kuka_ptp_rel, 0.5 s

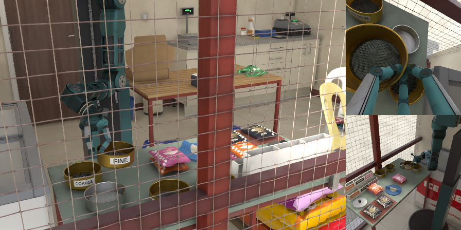R joints 54 -3 102 55 -96 45, 410 -204 933, 62 -18 -77, -28 -96 -1, 0, tips 0 -11 151, 5 3 151, -6 3 152. Torso joints 811. Camera 1514 -489 1449, -84 44 -32, 47 88 -1

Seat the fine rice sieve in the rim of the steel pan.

PTP_REL {A1 -3.98, A2 19.08, A3 -27.07, A4 0.61, A5 6.64, A6 -4.36}
GRIP(18.6)
